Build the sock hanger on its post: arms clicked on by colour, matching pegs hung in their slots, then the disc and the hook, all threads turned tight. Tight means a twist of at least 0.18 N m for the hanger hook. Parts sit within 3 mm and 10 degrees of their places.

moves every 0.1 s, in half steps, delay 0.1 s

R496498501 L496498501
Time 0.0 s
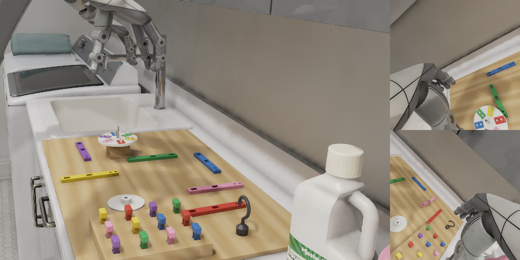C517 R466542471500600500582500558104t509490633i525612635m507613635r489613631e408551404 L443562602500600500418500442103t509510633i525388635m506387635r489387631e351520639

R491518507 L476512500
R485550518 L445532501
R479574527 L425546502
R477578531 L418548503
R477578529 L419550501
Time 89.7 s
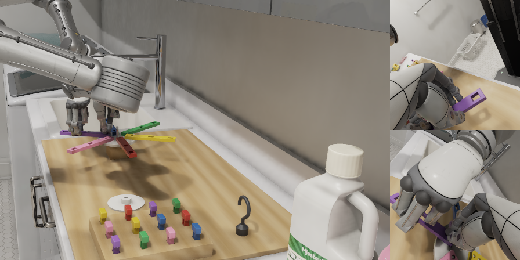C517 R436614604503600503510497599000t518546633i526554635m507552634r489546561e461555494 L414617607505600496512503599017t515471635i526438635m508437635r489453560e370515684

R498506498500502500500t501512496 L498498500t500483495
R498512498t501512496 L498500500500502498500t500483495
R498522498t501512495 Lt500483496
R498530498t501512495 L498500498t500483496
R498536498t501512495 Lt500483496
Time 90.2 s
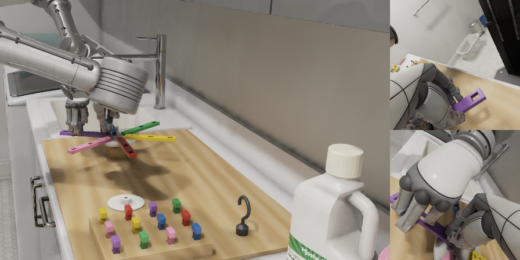C517 R436614604504600503510496599000t518546634i526554635m507552634r489546560e460556494 L414617607506600496513503599017t515471635i526438635m507437635r489453560e370516684

Rt501512496 L500500500t500483495
R500532498t501512496 Lt500482495
R500514496t501512496 L502494500500500504500t500482495
R500492496t501512496 L502488500501500506500t500483495
R498464498t501512496 L500488500501500506500t500483496
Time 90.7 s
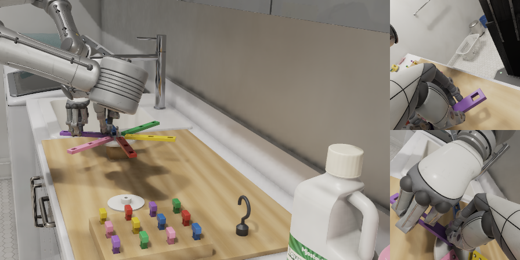C517 R436614604503600503510497599000t518546634i526554635m507552634r489546560e460556494 L414617607504600496513503599017t515470635i526438636m507437635r489453560e370516684

R496442498t501512496 L498488498t500483496
R495454495t501512495 L497492496t500483496
Rt501512495 Lt500483495
R498496498t501512495 Lt500483495
Rt501511496 Lt500483495
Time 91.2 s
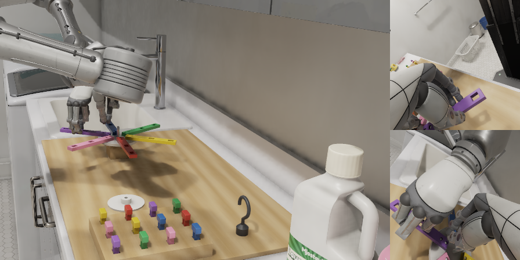C517 R435606604503600503511497599000t518547633i526555635m507552634r489546560e462551494 L414615607502600497513503599017t515471635i526438635m507437635r489453560e370515684

Rt501511496 Lt500483496
Rt499505499i499502501 Lt500483496
Rt497485503i499523504m498489482r500500502 Lt500483496
Rt493461503i495543502m498488464r500498505 Lt500483495
Rt492455501i494547498m499496454r500500507 Lt500483495
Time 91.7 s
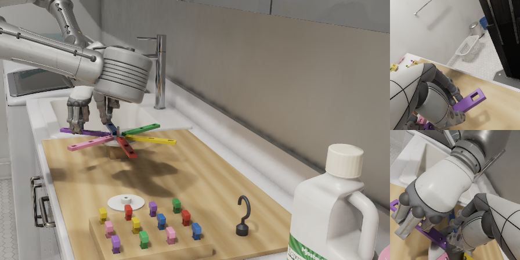C517 R436606604503600502511497599002t516539636i526569639m505545624r489546561e462551494 L414616607502600497513503599017t515471635i526438635m507437635r489453560e370515684

Rt495465498i495530496m502506466r500499506 Lt500483495
Rt497477496i495516496m502505487r500499506 Lt499483496
Ri496507498m501502497 Lt499483496
Rm500501498r500499503 Lt499483496
R499498494500498500500t500502500i499496501 Lt499487497i499506498m499505498
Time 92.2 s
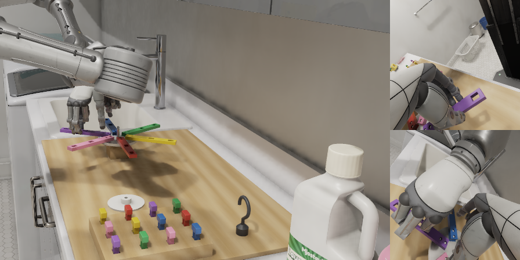C517 R436606604503600502511497599072t509491633i517612635m506546582r489544570e462551494 L414616607502600497513503599017t515471635i526438635m507437635r489453560e370515684

R506500467500486500500t501506501i500493501e504476468 L496502498t500496499i500502499m500502499
R516500436500472500500t502509500i500491500e506452432 L496504498t500501500i500499500m500499500
R524502402500460500500t502510500i500493499e502430405 Le507502495
R529504383500452500500t502510500 L499500496i500499500m500499500
R532502373498446500500t502510500i500495499 Lt500501500i500499500m500499500
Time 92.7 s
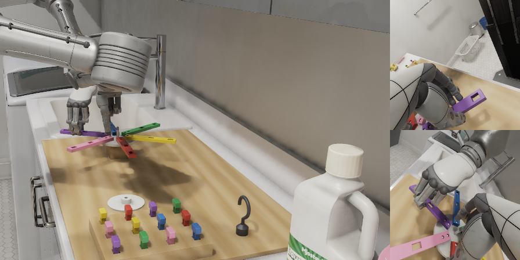C517 R440607589504600503488497599054t511502634i517598636m506547580r489544571e463542482 L414616607502600497513503599020t515473635i526436636m507436636r489453560e371515684

R532502373498446500500t502510500i500493500 L498494500t500503500i500497500m500497500
R535502381498448500500t502511500i500490500 L496468503t499506499i500492500m500492500r500501503
R533502385496450500500t502511500i500490500 L493440511500502500500t499507499i500488500m500489500r500501505
R531500385496450501500t502510500i500489500 L478436546500504500500t499504500i500490500m500491500r500501506e447468524
R527500378496446501500t501508500i499489500 L459448584502508500500t500500499m500495500r500501506e419478536
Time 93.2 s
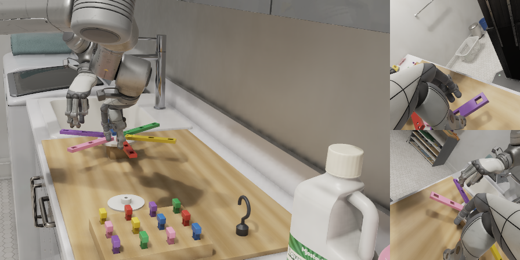C517 R449608557504600504444499583032t513519634i517586635m506547580r489544571e458516461 L414608609502600497514503599037t514479634i526426636m507426635r489454564e368512685

R528500376496444501500t499497500i499499500 L448460610502510500500t500497500r500502505e400486540
R528502376496444501500t499502499i500495499m500500499r500500499 L444470622502510502500r500502504e401490534
R530504377496446501500t500498500i500497500m500501500r500499500 L444476624502510502500e408490525
R534504375496446501500t500503500i500495500r500499500 L444476624502510502500t500499500e415492518
R534504373494444501500t501503501r500500501 L446476624502510502500e420492512
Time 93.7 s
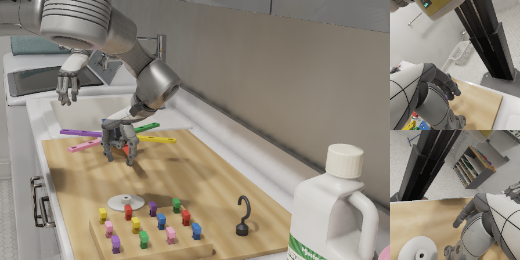C517 R457609525502600504411500546025t514522634i516578635m506547579r489543571e450517446 L400599638502600497522502598038t514477634i526423636m507423636r489457571e342506694

R532502375494444499500t501504500m500500501r500501500 L446476622504510502500e429492507
R532502373494444499500t500501500i500498500 L444478624504510502500e441492503
R532504373494444499500t500506499i501492499m500500499r500500498 L442476624504510502500e445496501
R534504375494446499500t500501500i500499500m500501500r500499500 L444476624504510502500e454498500
R531506379494448499500i499502500m500500501r500500501 L444478624503510504500e468494498
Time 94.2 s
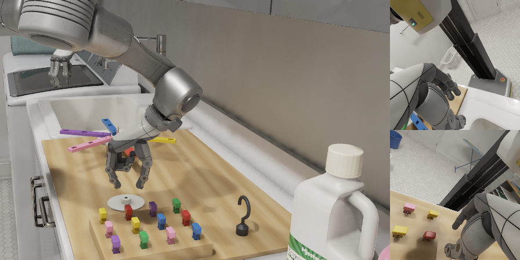C517 R466610492501600503400501498016t515527634i517572635m507547579r489543570e445516438 L386593671502600499531501595038t514477634i526423636m507423636r489457571e321504696

R524516402494454499500m500500501r500500501 L447490618503510504500
R517526430496464500500 L450504609504510502500
R509520463496480500500 L467508572
R502508486496492500500 L486504531502504502500
L495500505
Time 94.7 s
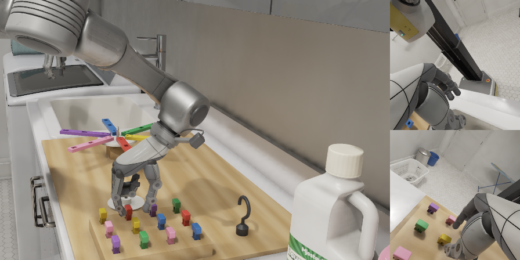C517 R472615473500600501405500468019t515526634i516575635m507547580r489543572e442517434 L375591696501600499537500593038t514477634i526423636m507423636r489457571e314504695

R498500498
hold
hold
hold
R496498498
hold
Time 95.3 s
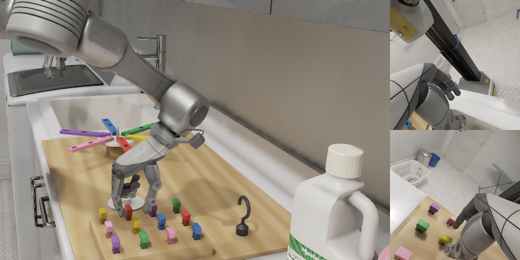C517 R472615473500600500405500467019t515526634i516575635m507547580r489543572e442518435 L375592696500600500538500592038t514477634i526423636m507423636r489457571e314504696

hold
hold
R500512500502498500500t500503500i500498500
R502524502t501505500i500495500
R502524502
R500518500t501504500i500495500
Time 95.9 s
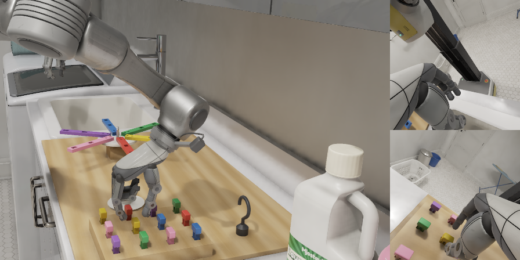C517 R472617473500600501406500467016t515529634i516573635m507547580r489543572e443519435 L375592696500600500538500592038t514477634i526423636m507423636r489457571e314504696

R496512500t500503500i500495500
Rt500503500i500495500
Rt501503500i501495500
Rt501503500i501495500
Rt501503500i501495500
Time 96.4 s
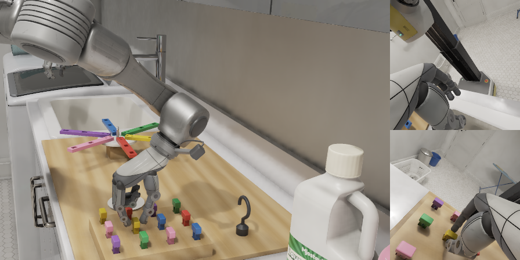C517 R472620473500600501406500467006t516534634i517566636m507547580r489543572e444521436 L375592696500600500538500592038t514477634i526423636m507423636r489457571e314504696

Rt500503500i500495500
Rt499500500i500498499
R498498498t500505499i500495498m500500499r500500499
R498488498t501509497i502491497m500500496r500500497
R498474498502500500500t501512496i502490496r500500497
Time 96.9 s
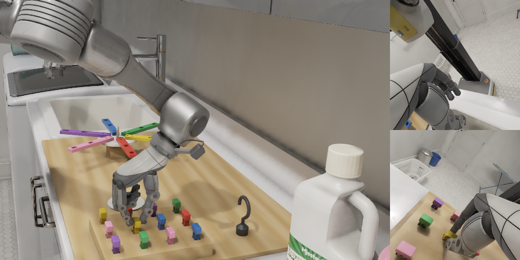C517 R472620473500600501406500467003t516535634i517561635m507547580r489543571e444521436 L375592696500600500538500592038t514477634i526423636m507423636r489457571e314504696

R498450502508506497500t501511497m500500497r500500497
R497432510515514492500t501511497i502489496m500500497r500500497
R501430542517532490500t501511497i501489497m500500497r500500497
R506440583515548490500t501511497m500500497r500500497
R510460612513556490500t501511497m500500497r500501497e514488518
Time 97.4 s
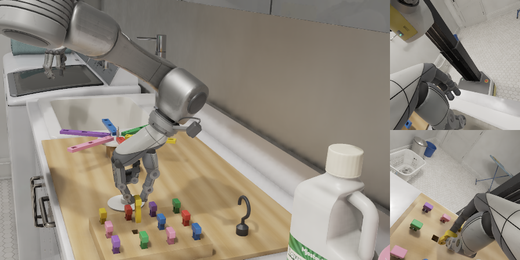C517 R472607477506599509403508479001t516537634i518561635m507547575r489543566e438514430 L375592696500600500538500592038t514477634i526423636m507423636r489457571e314504696

R512476627513558490500t501511497m500500497r500501497e521492525
R510488628511558489500t501511497m500500497r500501497e525498529
R508490628509558489500t501511497m500500497r500501498
R508488628507558491500t501511497m500501497r500501498 L496498498
R508488628505558495500t501511497r500502499
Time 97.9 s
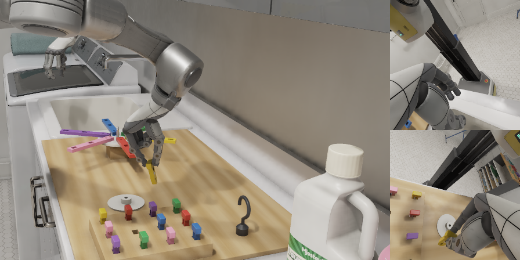C517 R476601509522597510406518531002t516536634i517561636m507548570r489545562e443512436 L375592696500600500538500592038t514477634i526423636m507423636r489457571e314505696

R510488630504558497500t501511497e543506560
R512490632504558499500t501511497e545500572
R514490633504558500500t501511497e546498582
R514488633503558504500t501511497
R514488631503558506500t501511497
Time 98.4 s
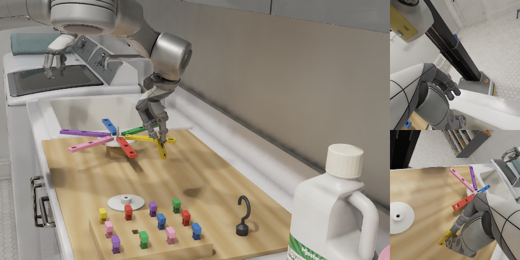C517 R480598543526597498435519574002t516537634i517561636m507549568r489547561e453512453 L375592696500600500538500592038t514477634i526423636m507423636r489457571e314504696

R514488629505558509500t501511497
R514488629507558511500t501511497e530504598
R514488627509558511500t501511497e525504604
R517490625513558512500t501511497e520510599
R515492619515556512500t500511497
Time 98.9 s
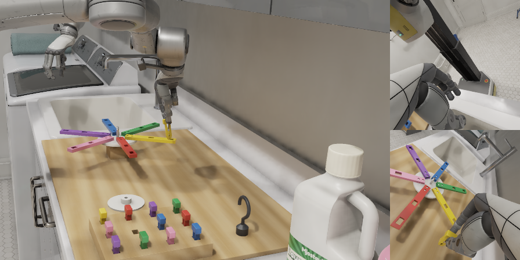C517 R484595577513599490480512597002t516537634i517561636m507549568r489547561e462512478 L375592696500600500538500592038t514477634i526423636m507423636r489457571e314504696

R511508592517546512500t500511497
R509520560517534510500t500511497
R505518527513518506500t500511496
Rt500511496
R496502498502502500500t500511497
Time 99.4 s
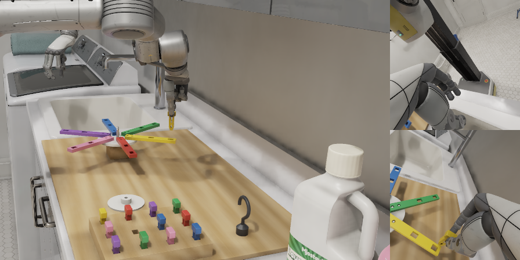C517 R487597599500600499515501599002t516537634i517561636m507549568r489547561e464518492 L375592696500600500538500592038t514477634i526423636m507423636r489457571e314504696

R496500498t500511497
Rt500511497
Rt500511497
Rt500511497
Rt500511497
